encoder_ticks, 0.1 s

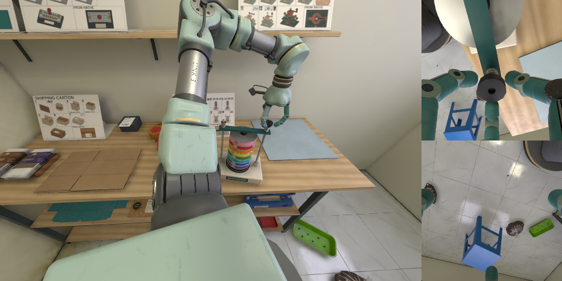R joints -46 85 77 115 -155 165 62, 281 -518 320, 1 0 -100, 42 91 0, 140, tips 0 -79 146, 67 39 146, -68 39 147. L joints -18 127 7 98 -80 86 69, 410 476 326, 0 0 -100, 13 99 0, 37, tips 0 26 146, 23 -14 146, -23 -13 146. Torso joints 402. Base. Head 74 41. Camera 48 81 646, 21 73 -66, 96 -28 0
1519,3014,2920,3354,280,3924,2756,140,0,-79,146,67,39,146,-68,39,147,1845,3496,2123,3168,1132,3026,2831,37,0,26,146,23,-14,146,-23,-13,146,402,0,0,2048,2886,2513

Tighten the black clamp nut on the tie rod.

1518,3015,2921,3353,279,3926,2755,140,0,-79,147,67,39,146,-68,39,147,1847,3515,2100,3168,1161,3001,3219,37,0,26,146,23,-14,146,-23,-13,146,402,0,0,2048,2884,2513
